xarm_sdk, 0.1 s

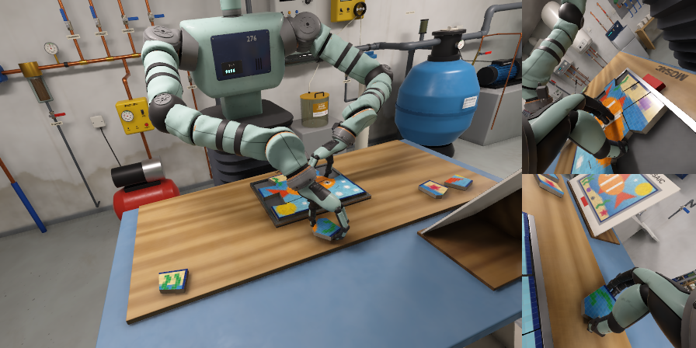R 597 7 33, 0 0 -100, 86 51 0, 49, tips 13 6 105, 18 69 105, 3 66 105. L 399 99 38, 2 -19 -98, -16 97 -19, 41, tips 14 -11 104, 18 -64 106, 4 -65 105. Base. Camera 999 -242 434, -85 24 -48, 33 94 -10
right.set_servo_cartesian([596.8, 6.8, 32.9, -179.9, 0.0, 120.5])
right.set_gripper_position(520)
right.move_thumb(12.8, 5.9, 104.8)
right.move_index(17.9, 69.1, 105.4)
right.move_middle(3.4, 66.5, 105.2)
left.set_servo_cartesian([399.0, 99.2, 37.5, -168.9, -0.7, -170.5])
left.set_gripper_position(427)
left.move_thumb(13.6, -11.2, 104.2)
left.move_index(17.6, -63.5, 105.7)
left.move_middle(3.9, -65.1, 105.2)
base.move(0.0, 0.0, 0.0)

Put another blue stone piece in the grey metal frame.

right.set_servo_cartesian([593.7, 8.9, 51.2, -179.8, 0.0, 121.8])
right.set_gripper_position(362)
right.move_thumb(12.9, 11.9, 104.8)
right.move_index(17.9, 66.7, 105.1)
right.move_middle(3.5, 63.9, 104.6)
left.set_servo_cartesian([399.4, 99.5, 46.2, -169.1, -0.7, -170.5])
left.set_gripper_position(509)
left.move_thumb(13.6, -5.7, 104.1)
left.move_index(17.6, -70.6, 105.7)
left.move_middle(3.9, -71.6, 105.2)
base.move(0.0, -0.1, 0.0)
